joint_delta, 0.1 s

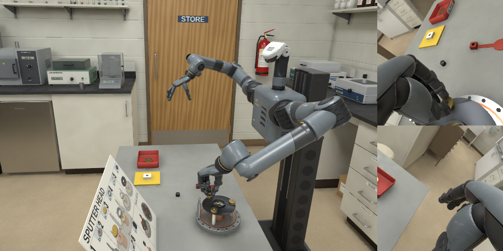R joints 72 101 -50 110 -88 71 -147, 521 -272 291, 0 -1 -100, 100 0 0, 96, tips 17 -13 122, 29 106 123, 6 107 125, -18 107 121. L joints 61 117 -92 103 -29 44 100, 452 428 103, 0 0 -100, -70 72 0, 5, tips 16 -36 124, 24 -58 125, 6 -58 125, -13 -40 67. Torso joints 557. Base. Camera 636 1342 681, -10 -94 -33, -99 10 2

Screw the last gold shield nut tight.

R501499500499500501500500 L510555487581409355744501t500500500i500500500m500500500r500500500
